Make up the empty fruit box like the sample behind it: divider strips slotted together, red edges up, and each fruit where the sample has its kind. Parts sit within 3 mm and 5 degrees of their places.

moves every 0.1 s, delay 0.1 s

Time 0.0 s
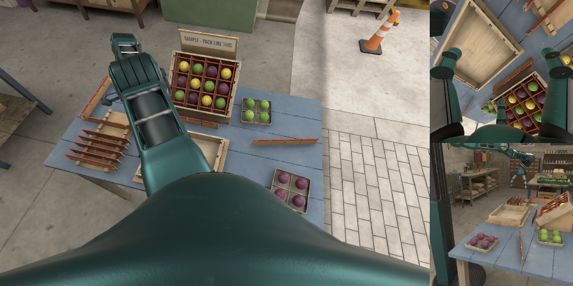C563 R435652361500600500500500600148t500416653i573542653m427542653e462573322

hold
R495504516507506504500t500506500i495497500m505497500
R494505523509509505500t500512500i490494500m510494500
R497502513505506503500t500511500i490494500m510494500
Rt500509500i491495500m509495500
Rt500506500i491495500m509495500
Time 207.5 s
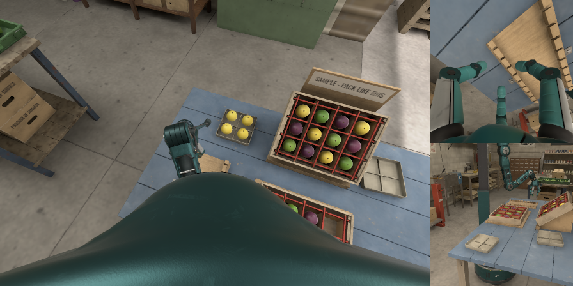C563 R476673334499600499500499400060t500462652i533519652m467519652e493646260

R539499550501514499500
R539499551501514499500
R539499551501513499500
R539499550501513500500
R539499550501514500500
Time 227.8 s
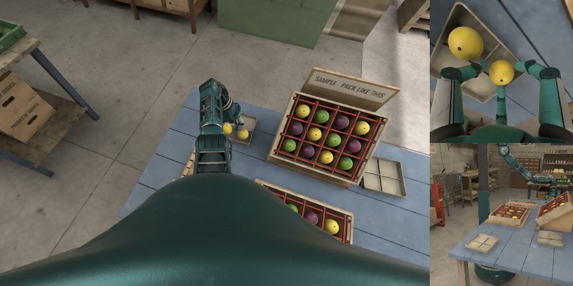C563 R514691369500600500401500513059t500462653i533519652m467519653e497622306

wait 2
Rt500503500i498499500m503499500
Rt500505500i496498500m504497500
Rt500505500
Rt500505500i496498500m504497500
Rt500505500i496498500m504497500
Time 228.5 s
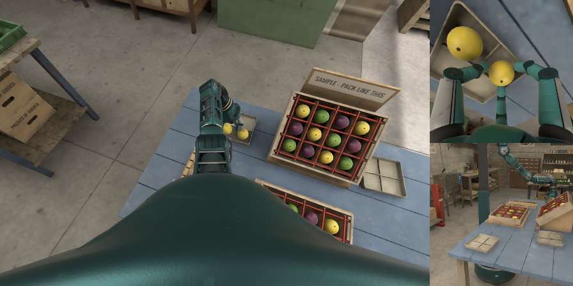C563 R514691369500600500401500513052t500466653i530517652m470517653e497622306

Rt500503500i496498500m505497500
Rt500504499i496497499m505497499
Rt500510496i488493495m512493495
Rt500516493i481489491m520489490
Rt500517493i479488491m521488490
R500497500
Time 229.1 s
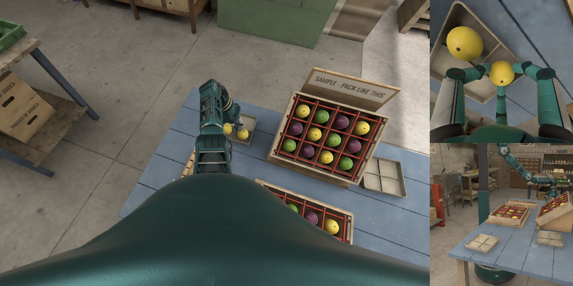C563 R514691369500600500401500513044t500471652i527515652m474515652e497622306

R500486500m519489491
R500472500i482490492
R501455499t500514495
R503446493
R512458475
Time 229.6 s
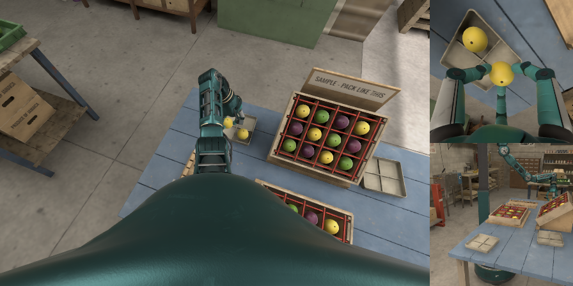C563 R514676369500600500401500513042t500471652i526515651m475515652e497623305

R522478455500499500500
R530491445501499500500
R534497442502498499500
R533499441501498498500
R531500441
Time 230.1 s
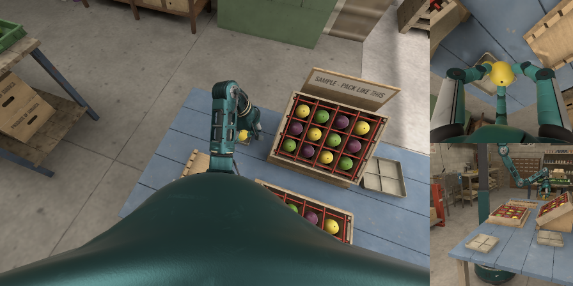C563 R528667343501600503401501510042t500471652i526515651m475515652e502637287

R528501441498501500500
R525502440
R525502439497501501500
R525501439497502501500
R526501440
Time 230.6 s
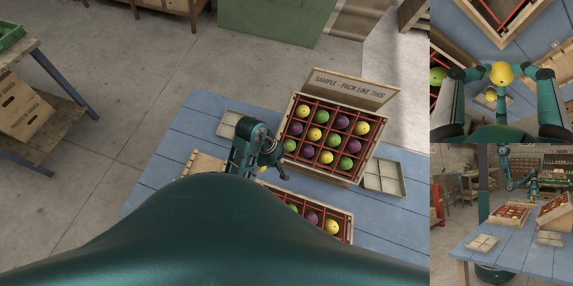C563 R542667310500600501401500511042t500471652i526515651m475515652e504646263

R526502443
R521505453
R516510466
R510516480
R505520491
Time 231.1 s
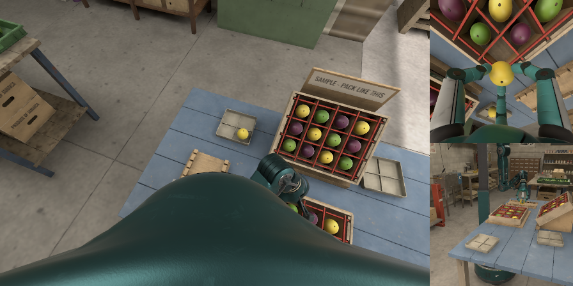C563 R553670285500600501401500512042t500471652i526515651m475515652e499648246

R501522497
R500522499
R500521500
R500519500
R500511500
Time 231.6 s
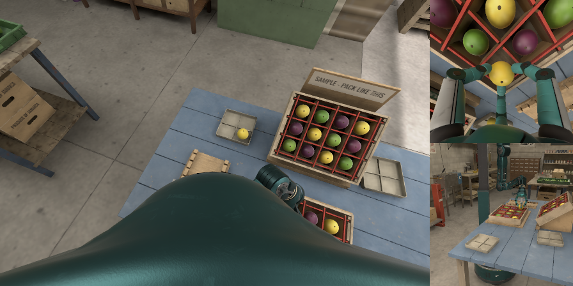C563 R553682283500600500401500512042t500471652i526515651m475515652e494648241

hold
R500500500
hold
Rt500511496i486492494m514491494
Rt500504499i495497499m505497499
Rt500499500i501500500m499500500
Rt500499500
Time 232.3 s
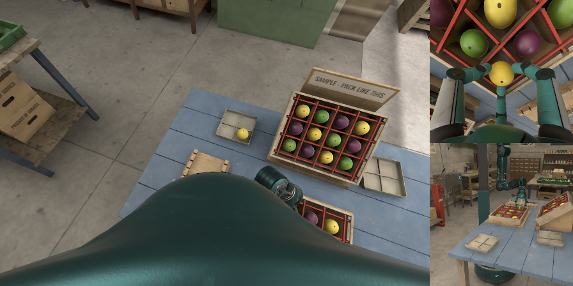C563 R553684283500600500401500512043t500471652i526515652m474515652e493648240

Rt500498500i501501500m499501500
Rt500498500i501501500m499501500
Rm499501499
Rt500498500
Rt500498500i501501500m498501500
Ri502501500
R500498500t500499500
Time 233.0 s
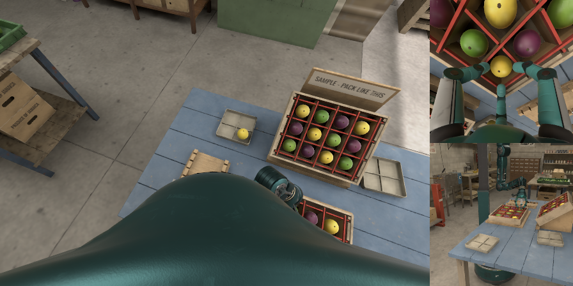C563 R553684283500600500401500512050t500466652i529517652m471517651e493648240

R500488501t500499500
R499477505
R494475521
R489479538
R486488550
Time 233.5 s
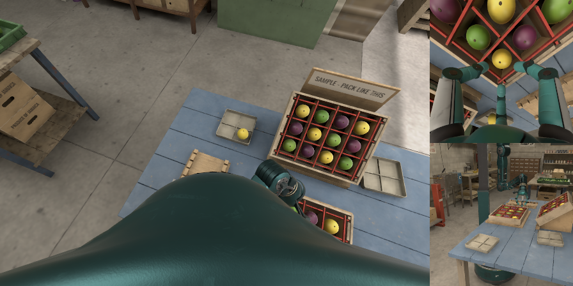C563 R552676288501600500401501512053t500465652i530518652m470517652e497648244

R485497556
R484500557
R483500557
R483500556
R484500556
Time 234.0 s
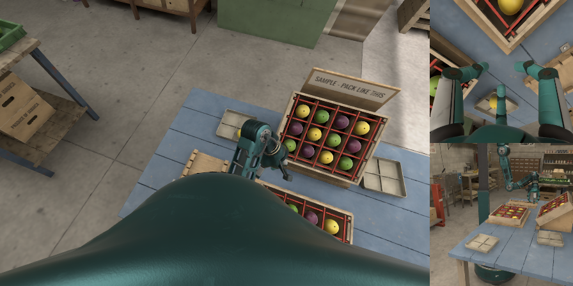C563 R544673317501600499401501513053t500465652i530518652m470517652e505645265

R485500557
R484499557
R484499556
R485501553
R488509541
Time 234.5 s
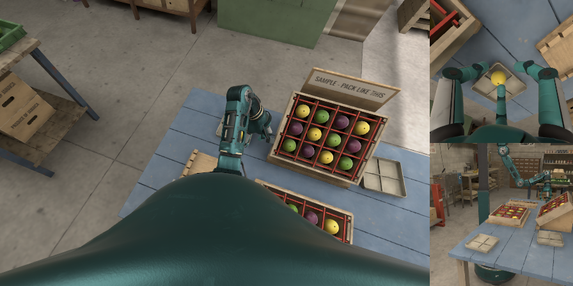C563 R536673349500600499401500512053t500465652i530518652m470517652e506635289

R492516528
R496521515
R498520505
R500513500
hold
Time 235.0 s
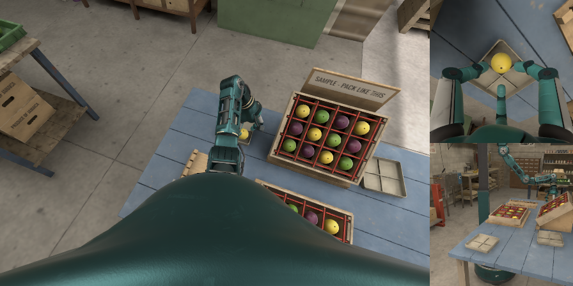C563 R532681363500600500401500512053t500465652i530518652m470517652e506628300

hold
R500500500
R500502500t500497500i503502500m497502500
R500510499
R501518499
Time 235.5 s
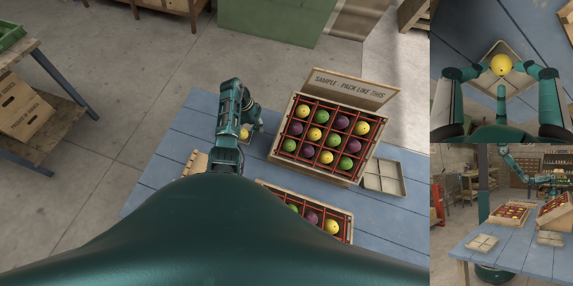C563 R532683363500600500401500512056t500463652i532518652m469518652e506628299

R501520499
R500516500
R500509500
hold
hold
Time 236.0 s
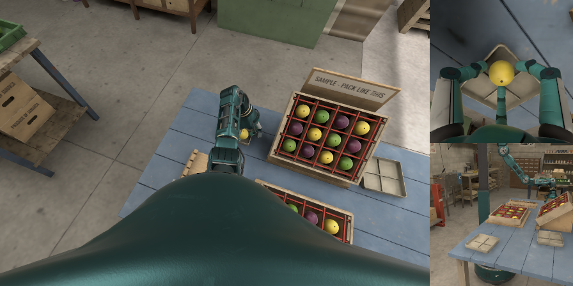C563 R532691362500600500401500512060t500462652i533519652m467519652e506628299

Rt500502500i498499500m502499500
Rt500504500i496498500m504498500
Rt500504500
Rt500504500i496498500m504498500
Rt500504500i496498500m504498500
Rt500504500i496498500
Rt500501500i500500501m499500500
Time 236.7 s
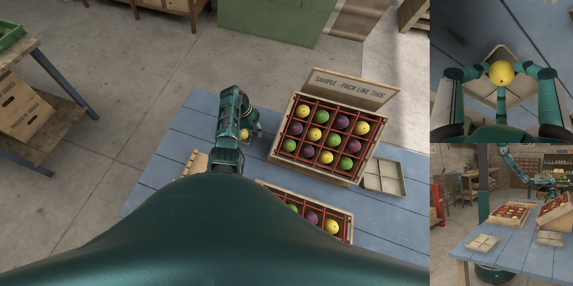C563 R532691362500600500401500512049t500467652i529517652m472516652e506628299

Rt500505499i493496498m507496498
Rt500511496i484491494m515491494
Rt500516494i478488490m521488491
R500498500
R500487500
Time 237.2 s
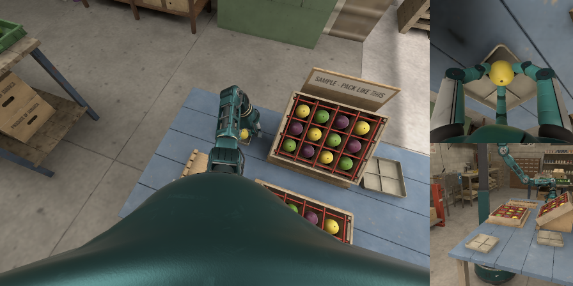C563 R532691362500600500401500512044t500470652i527515652m474515652e506628299

R500473500i481489491m518490492
R500456499
R502447494
R508458475500503500500
R516476455499506500500
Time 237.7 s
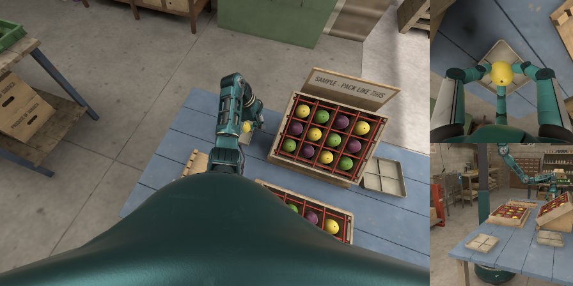C563 R533673361500600501401500512041t500471651i526515652m475514651e506628299

R522490444500506500500
R524496441501506500500
R525499439500506499500
R526500440500506498500
R525501441500506498500
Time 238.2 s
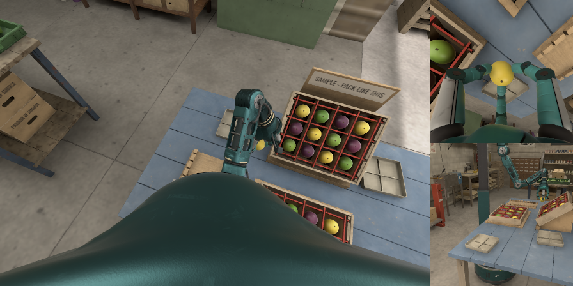C563 R543666333501600502403501523041t500471651i526515652m475514651e508640280

R522500440499507499500
R519501439498508500500
R517502438498509501500
R516502437498509502500
R516501438498509502500
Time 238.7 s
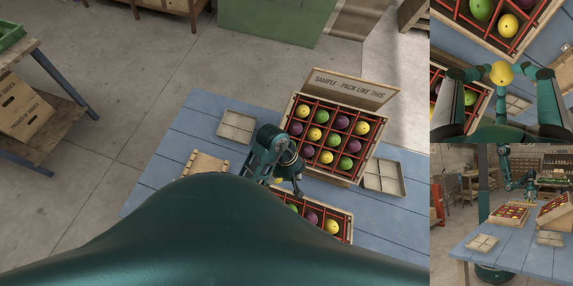C563 R554667299502600502407501536041t500471651i526515652m475514651e507646259

R518501439498508501500
R520501439499508500500
R520501439499507500500
R521500439499507500500
R521500440499507500500
